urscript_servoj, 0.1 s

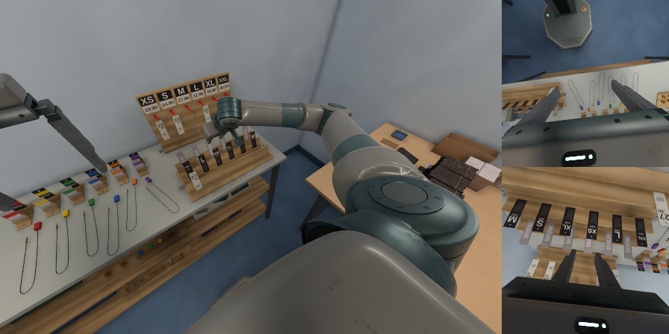R joints 65 50 -67 121 -137 85 -115, 671 -261 156, 62 0 -78, 1 100 0, 46. L joints 117 35 -87 116 -62 96 -97, 473 130 373, 0 0 -100, 0 100 0, 128. Torso joints 706. Base. Camera 118 -47 621, 53 -39 -75, -60 -80 0
servoj([1.1398, 0.8805, -1.1638, 2.1189, -2.3892, 1.4810, -2.0039]) # right
rq_move(163) # right
servoj([2.0371, 0.6095, -1.5218, 2.0246, -1.0874, 1.6811, -1.6899]) # left
rq_move(0) # left
set_torso([0.706])
set_base([0.000, 0.000, 0.0000])

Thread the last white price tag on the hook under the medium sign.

servoj([1.1419, 0.7731, -1.1957, 2.2101, -2.3878, 1.6405, -1.8729]) # right
